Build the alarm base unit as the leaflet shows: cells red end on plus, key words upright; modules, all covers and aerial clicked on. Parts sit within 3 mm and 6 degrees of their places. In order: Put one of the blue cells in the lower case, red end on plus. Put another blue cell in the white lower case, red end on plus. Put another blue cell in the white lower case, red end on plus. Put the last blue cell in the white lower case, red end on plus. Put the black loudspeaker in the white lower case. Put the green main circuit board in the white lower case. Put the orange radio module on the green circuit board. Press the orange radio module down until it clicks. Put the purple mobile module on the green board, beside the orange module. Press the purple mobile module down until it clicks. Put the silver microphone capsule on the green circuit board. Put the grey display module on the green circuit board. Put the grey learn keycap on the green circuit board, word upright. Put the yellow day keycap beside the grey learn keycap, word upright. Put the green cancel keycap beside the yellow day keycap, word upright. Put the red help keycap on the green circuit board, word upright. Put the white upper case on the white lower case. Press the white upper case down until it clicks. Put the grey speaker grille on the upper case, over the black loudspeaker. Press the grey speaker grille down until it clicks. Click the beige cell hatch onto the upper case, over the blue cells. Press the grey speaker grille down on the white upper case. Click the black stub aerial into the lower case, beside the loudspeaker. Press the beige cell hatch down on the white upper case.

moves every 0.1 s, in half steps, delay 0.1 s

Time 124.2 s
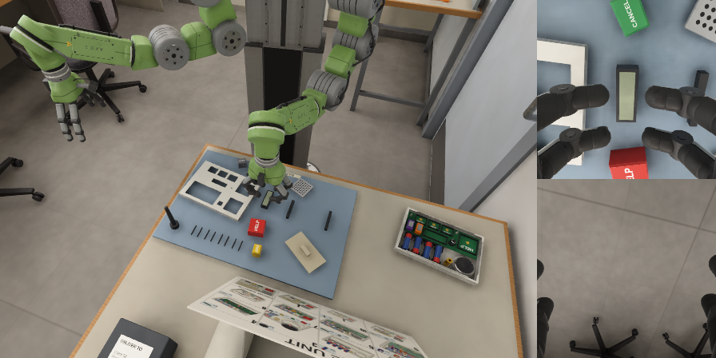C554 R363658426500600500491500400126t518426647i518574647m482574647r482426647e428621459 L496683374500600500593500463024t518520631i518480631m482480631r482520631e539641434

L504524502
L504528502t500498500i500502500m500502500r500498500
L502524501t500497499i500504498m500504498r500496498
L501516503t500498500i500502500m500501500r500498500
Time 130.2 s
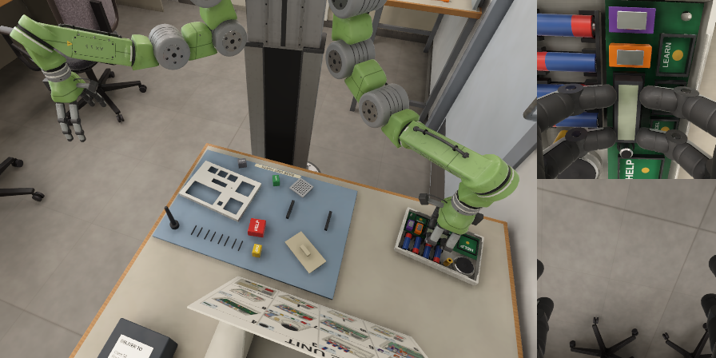C554 R363658426500600500491500400126t518426647i518574647m482574647r482426647e428620459 L607688343500600500547500588016t518517630i518485631m482484630r482516630e573636411

hold
Li500498500
L499492502m500499500
L495484502500502500500
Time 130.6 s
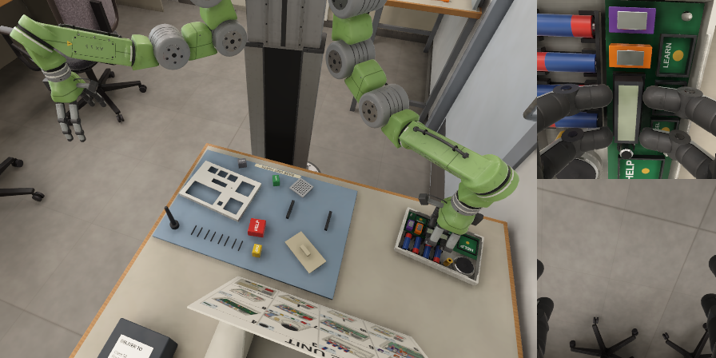C554 R363658426500600500491500400126t518426647i518574647m482574647r482426647e428620459 L607688343500600500547500588021t518519630i518482631m482482630r482518630e573636411

L478476501500510500500
L455472502500520500500t500501500i500499500m500499500r500502500
L426476505499532497500
L398484504499542497500i500499500m500499500r500501500
